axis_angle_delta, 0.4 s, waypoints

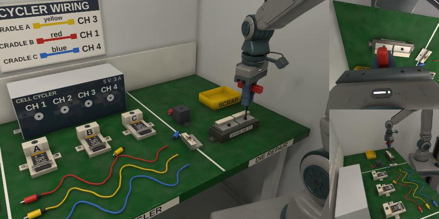R 420 -1 107, 0 0 -100, -51 86 0, 17. Camera -254 433 489, 85 -21 -47, -25 -97 -2

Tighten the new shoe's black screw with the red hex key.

position: -0.1 0.0 0.3; rotation: 0.00 0.00 1.00 32.5; gripper: 0.0
